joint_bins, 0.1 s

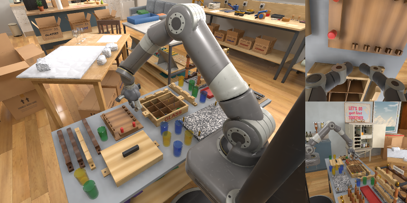R joints -7 41 10 97 -36 48 12, 653 105 120, 11 -12 -99, 99 12 10, 12, tips 0 -19 175, 30 122 159, 0 16 178, -30 121 160. Torso joints 797. Base. Camera -80 447 784, 66 -43 -62, -56 -82 -3

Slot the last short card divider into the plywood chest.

120 134 123 116 132 138 147 20 128 128 128 128 128 128 128 128 128 128 128 128 128 128 128 128
